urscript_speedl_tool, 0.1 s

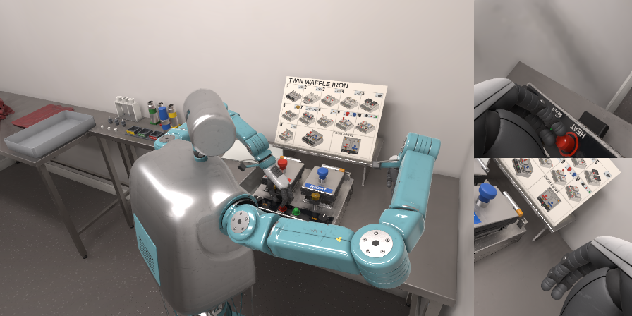R 392 620 748, 0 100 0, 27 0 96, 34, tips 15 22 125, 23 71 126, 6 71 125. L 86 796 934, 2 100 -1, -71 2 70, 23, tips 15 -27 124, 24 -65 125, 6 -64 124. Base. Camera 909, -5 54 84, 100 9 0

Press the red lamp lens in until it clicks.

speedl(in_tool([0.000, 0.000, 0.000, 0.00, 0.00, 0.00]), a=5) # right
rq_move(164) # right
set_thumb([0.000, 0.000, 0.000]) # right
set_index([0.000, 0.000, 0.000]) # right
set_middle([0.000, 0.000, 0.000]) # right
speedl(in_tool([-0.001, 0.002, 0.018, -0.01, 0.03, -0.03]), a=5) # left
rq_move(190) # left
set_thumb([0.000, 0.000, 0.000]) # left
set_index([0.000, 0.000, 0.000]) # left
set_middle([0.000, 0.000, 0.000]) # left
set_base([0.000, 0.000, 0.00])
